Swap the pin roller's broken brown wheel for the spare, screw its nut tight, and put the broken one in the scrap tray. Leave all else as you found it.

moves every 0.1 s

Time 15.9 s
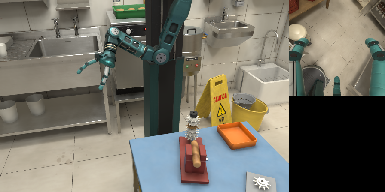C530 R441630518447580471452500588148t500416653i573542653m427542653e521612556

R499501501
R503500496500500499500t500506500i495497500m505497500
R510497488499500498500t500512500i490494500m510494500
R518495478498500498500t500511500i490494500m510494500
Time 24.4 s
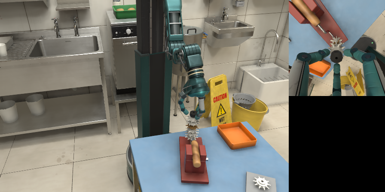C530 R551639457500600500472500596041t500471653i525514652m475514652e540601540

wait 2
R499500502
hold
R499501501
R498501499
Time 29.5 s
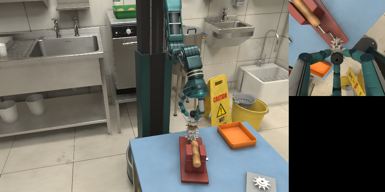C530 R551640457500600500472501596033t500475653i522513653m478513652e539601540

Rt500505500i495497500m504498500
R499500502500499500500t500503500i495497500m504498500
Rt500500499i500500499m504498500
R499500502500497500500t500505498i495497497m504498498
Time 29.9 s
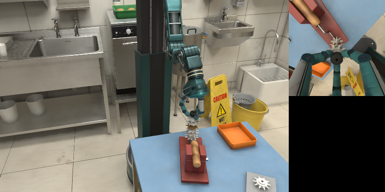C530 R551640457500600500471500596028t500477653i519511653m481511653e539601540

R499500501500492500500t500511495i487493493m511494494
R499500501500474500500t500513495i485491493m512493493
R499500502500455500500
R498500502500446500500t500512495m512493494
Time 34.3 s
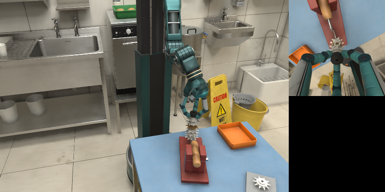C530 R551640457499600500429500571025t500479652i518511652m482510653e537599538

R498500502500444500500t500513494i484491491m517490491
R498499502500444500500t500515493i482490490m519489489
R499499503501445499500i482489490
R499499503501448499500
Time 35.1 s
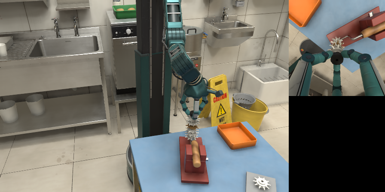C530 R551640457500600500410500455024t500479652i518510652m482510652e534579519

Rt500510496i487492493m514492493
Ri488492494m513492494
R500498506500501500500t500505498i494496497m506496497
R500498505500502500500t500500499i499500500m501500500
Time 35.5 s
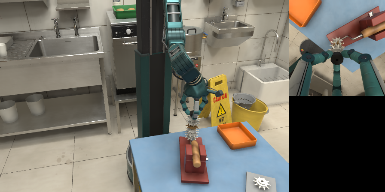C530 R551640457500600500410500456026t500479652i519511652m482511653e534579519

R499498505500504500500t500499500i501500500m499500500
R499498505500506500500t500499500i501501500m499501500
R499499504500519500500t500498500i501501500
R499500503499538500500t500497500i502501500m497501500
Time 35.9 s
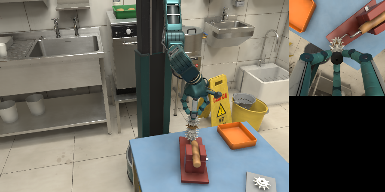C530 R551640457500600501405500470030t500477652i520512653m480511653e534582521

R499501503499550500500t500497500
R499500502500554500500
R500500502500555499500i501501500m498501500
R500500503499555500500
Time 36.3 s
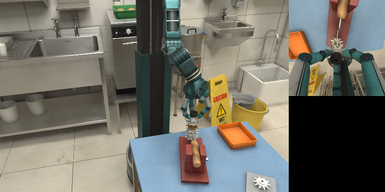C530 R550640457500600501417500555035t500474652i522513653m477513653e534595532

R500500503499555500500
R500500502499555500500
R500501502499542500500
R500500502499520500500
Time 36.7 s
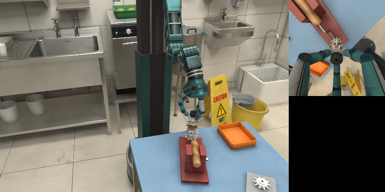C530 R551640457500600499471501596036t500474652i523513653m477513653e539601540

R499500501500505500500
hold
hold
Rt500505500i495497500m506497500
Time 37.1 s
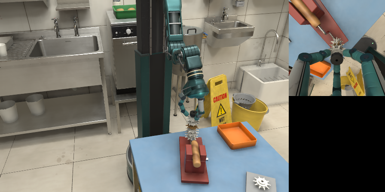C530 R551640456500600500472500596036t500474652i523513653m477513653e539601540

R500500503
Rt500505500i495497500m506497499
Rt500500499i495497500m502499499
R499500502500499500500t500506497i492496496m508495496
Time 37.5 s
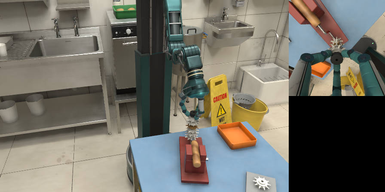C530 R551640457500600500472500596028t500477653i519511654m481511653e539601540

R499500502500498500500t500512495i486492492m515491492
R499500502500497500500
R499500502500493500500
R499500502500474500500i486492493
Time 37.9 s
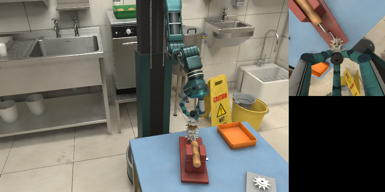C530 R551640457499600500461500592025t500478652i518510652m482510652e539601540

R498500502501455500500t500511495i485491492
R498500502501446500500t500512495i484490491m515491492
R498500502500444499500t500514494i482489490m517490491
R498499503500444499500t500515494i481489489m519489490
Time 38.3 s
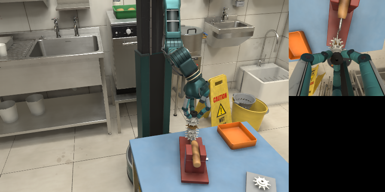C530 R551640457499600500411499546025t500479652i518510652m482510652e535595533

R499499503500444499500
R499499504501448499500i481488489
R499498505501452500500
R500498506501465500500
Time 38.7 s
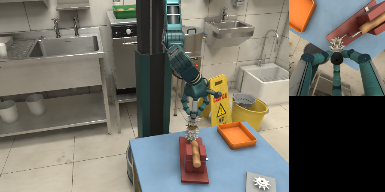C530 R551640457500600500407500463024t500479652i518510652m483510652e534583521

R500498506500484499500
hold
R499498506500500500500
hold
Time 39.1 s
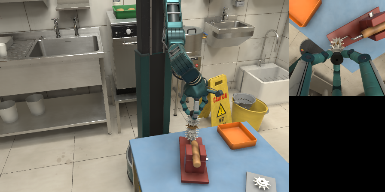C530 R551640457501600500410501456024t500479652i518510652m483510652e534579518

hold
Ri482489489m517490490
R500498506500501500500t500507497i491494496m509495496
R500498506500503500500t500499500i500500501m500500501
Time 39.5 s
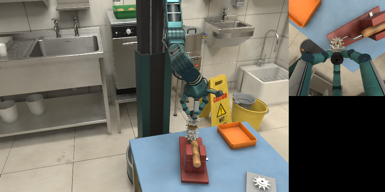C530 R551640457500600501410500457025t500478652i518511653m482510653e534579518

R499498505500505500500i501500500m499500500
R499499505500510500500t500499500i501501500m499501500
R499500504499527500500t500498500i501501499m499501499
R499500503499545500500t500497499i502501499m497502499
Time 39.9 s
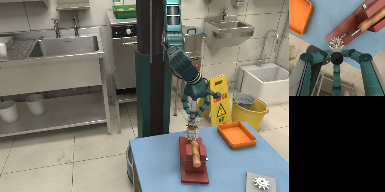C530 R551640457500600500401500485031t500476652i521512653m481511653e534584522

R499500502499554500500t500497499i503501499
R499500502499556500500t500499500m498501500
R500500503500555500500m498501500
R501500502500555499500
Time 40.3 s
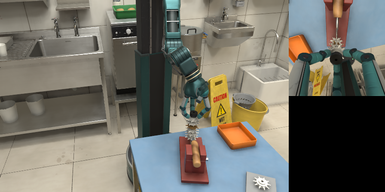C530 R550640457499600501417499555035t500474652i523513652m478513652e535596534

R500500502499555500500t500499500
R500500502499551500500
R500500502499532500500
hold
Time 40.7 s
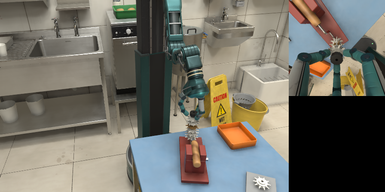C530 R551640457500600500472500596037t500473652i523513652m477513652e539601540

R499500502500502500500
hold
hold
Rt500502500i498499500m502499500
R499501502500499501500t500504500i496498500m504498500
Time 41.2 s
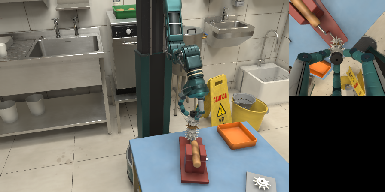C530 R551640457500600500473500596036t500473652i523513652m477513652e539601540

hold
R499500501500499500500t500504500i496498500m504498500
Rt500499500i496498500m504498500
R499500502500499499500i500500501m501499500
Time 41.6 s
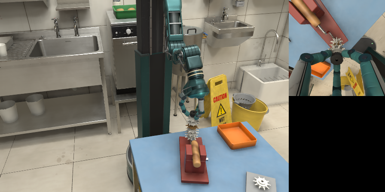C530 R551640456500600500471500596029t500477652i520511652m481511652e539601540

R499500502500497500500t500506498i494496497m507496497
R499500502500492500500t500512496i486492493m513492493
R499500502500474500500t500516493i481489489m519489489
R499500502500455500500
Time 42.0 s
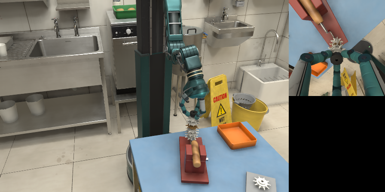C530 R551640457499600500454500589025t500478652i518510652m483510652e538600539

R499500502500446500500t500514494
R498499502500444499500
R499499503501444499500
R499499503501445500500
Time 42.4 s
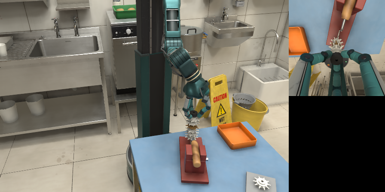C530 R551640456499600500403499525025t500478652i518510652m483510652e534593530

R499499504500448500500
R499498505500452499500
R499498506501465499500
R500498506501484500500
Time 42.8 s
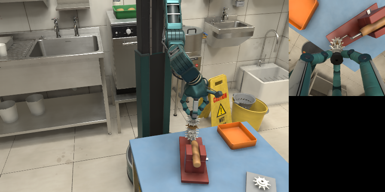C530 R551640456500600500409500459025t500478652i518510652m483510652e534580519

hold
hold
R499498506500502500500t500510496i487493494m513493494
R499498506500503500500t500503499i496498499m504498499
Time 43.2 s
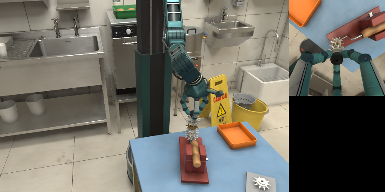C530 R551640456500600501410500456025t500478652i518510652m483510652e534579518

R499498506499504500500t500499500i501500500m499500500
R499499506499510500500t500499500m499501500
R499500504500528500500t500498499i501501499m499501499
R499500503500546500500t500498499i501501499m498501499
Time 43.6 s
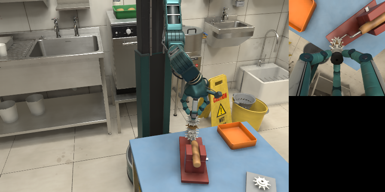C530 R551640457499600500403499476030t500476652i520512652m481511652e534584522

R499500502499554500500t500498500
R499499502499555500500t500500501m499501500
R500500502499555499500t500500501i502501501m498501501
R501500502499556499500i501501500
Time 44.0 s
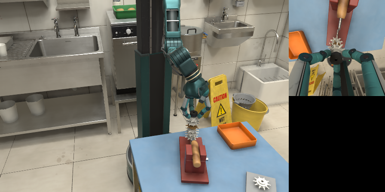C530 R550640457500600501416499555032t500475652i521512652m479512652e535596534

R500500502499556500500i501501500
R500500502499551500500t500499500m499501500
R500500502499531500500
R500500502500511500500t500499500
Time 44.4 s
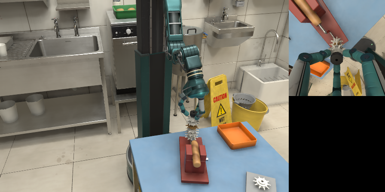C530 R551640457500600500470500596035t500474652i522513652m478513652e539601540

hold
hold
Rt500502500i499499500m502499500
Rt500505500i497498500m504498500
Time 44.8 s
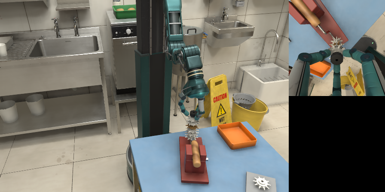C530 R551640456500600500472500596035t500474652i522513652m478513652e539601540

R499500502
R499500502500499500500t500505500i497498500m504498500
Rt500499500i501500500m504498500
R498500502500499500500t500499500m501499500
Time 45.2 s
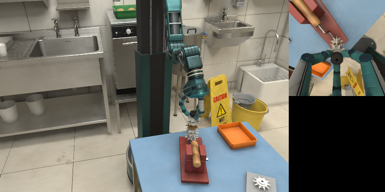C530 R551640457500600500471500596028t500477653i520512652m481511653e539601540

R499500502500497500500t500507497i493496497m506496497
R499501502500492500500t500512495i487493494m512493493
R498501502500474500500t500508497i492495497m508495496
R498500502500455500500t500509497i491495497m510494496
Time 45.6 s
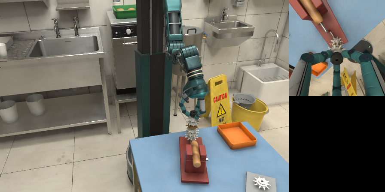C530 R551640457500600500453500589026t500478652i519511651m482510652e538600539

R498500502500446500500t500510496i489494495m511493494
R498500502500444500500t500512495i487493494m513492493
R499500503501444499500t500513495i485492493m515491492
R499499503501444499500t500515494i483491492m517490491
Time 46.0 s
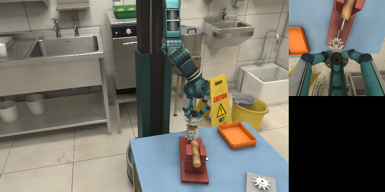C530 R551640457499600500403499526025t500479652i519511652m483510652e534593530

R499499504501447499500t500515493i483490491m518490490
R499499505501451499500
R499498506501465499500
hold
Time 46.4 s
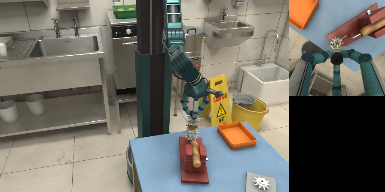C530 R551640456500600500409500458025t500479652i518511651m483510652e534579519

R499498506500497500500
Rt500513495i485492493m515491492
Rt500510496i489494495m512493494
R499498506500501500500t500505498i494497498m506497498
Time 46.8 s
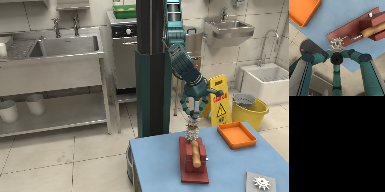C530 R551640456500600500410500456025t500479652i518511652m483510652e534579518

R499499506500502500500t500500499i499500500m501500500
R499499506500504500500t500499500i501500500m499500500
R499499506500506500500t500499500i501501500m499501500
R499500504500519500500t500499500i501501500m498501500
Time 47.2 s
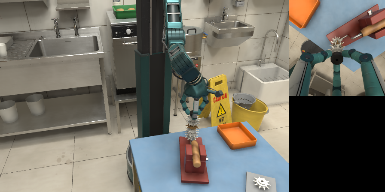C530 R551640457500600501409500459029t500477652i520512652m481511652e534580519

R499500503499539500500t500498499i501501499m498501499
R499500503499552500500t500498499
R499499503499555500500m499501500
R500499502499555500500t500499500m498501500
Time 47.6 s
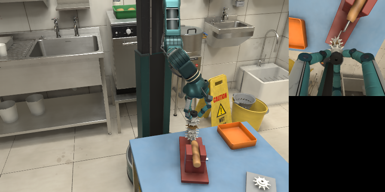C530 R550640457499600500404499529033t500474652i522513651m479512652e534593530

R500500502499555499500
R500501502499555499500i500500501
R500501502500555500500t500499501i501500501m499501501
R501500502500541500500
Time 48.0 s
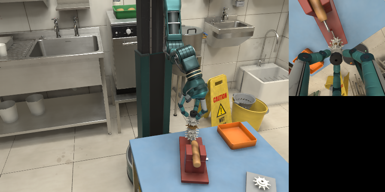C530 R550640457500600501457500590035t500474652i522513652m478513652e538600539

R500500502499518500500
R499500502
hold
Rt500501500m501500500
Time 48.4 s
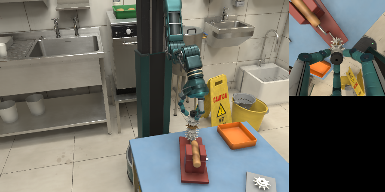C530 R551640457500600500472500596036t500473653i522513652m477513653e539601540

Rt500505500i496498500m505497500
Rt500505500
Rt500505500i496498500m505497500
Rt500501500i496498500m505497500
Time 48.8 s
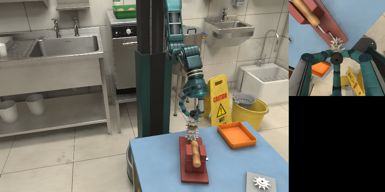C530 R551640457500600500472500596028t500477653i520511653m481511653e539601540

Rt500504498i495497498m505497498
R499500501500499500500t500510495i489493494m512493493
R499500501500498500500t500516493i482490490m518489489
R499500501500496500500t500516493i482489490m519489489
R499499501500482500500
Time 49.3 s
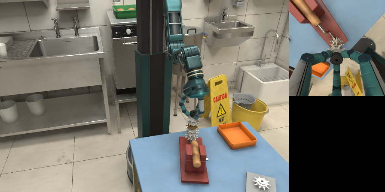C530 R551640457500600500469500595025t500479652i518510652m483510652e539601540

R499499502500461500500
R499500502500448500500
R499500502500444500500
R499499502501444499500
